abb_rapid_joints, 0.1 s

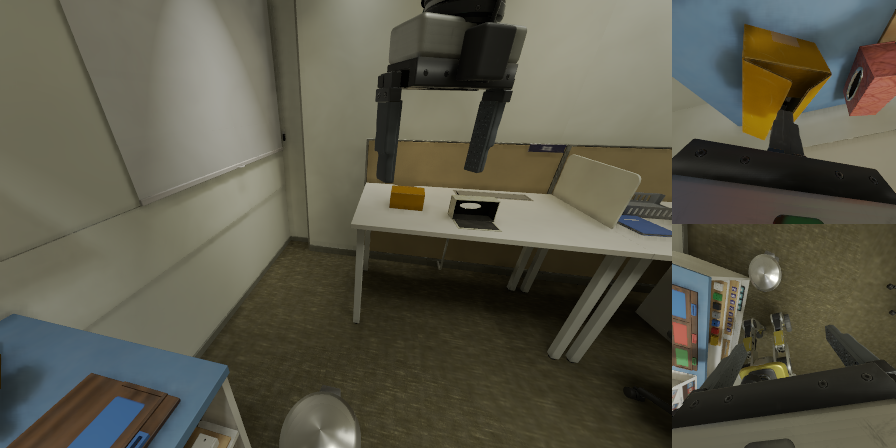R joints 159 43 -122 98 -41 105 -133, 338 -221 429, 0 0 -100, 0 -100 0, 110. L joints 110 67 -117 94 -117 81 -117, 497 491 159, 25 49 -83, -58 77 27, 0. Torso joints 365. Base. Head -20 27. Camera 126 -31 488, 84 -30 -45, -34 -94 0
T_ROB_R: MoveAbsJ [159.3,43.0,-121.9,97.8,-41.4,104.9,-132.9], vmax, fine, tool0;
T_ROB_R: g_MoveTo 110.0;
T_ROB_L: MoveAbsJ [110.1,67.3,-117.0,94.3,-116.8,81.1,-116.9], vmax, fine, tool0;
T_ROB_L: g_MoveTo 0.0;
Set_torso [364.6];
Set_base [0.0,0.0,0.0];
Set_head [-19.6,26.7];

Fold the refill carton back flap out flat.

T_ROB_L: MoveAbsJ [107.4,56.7,-116.2,76.5,-109.0,84.3,-125.9], vmax, fine, tool0;
Set_base [-0.2,0.0,0.0];
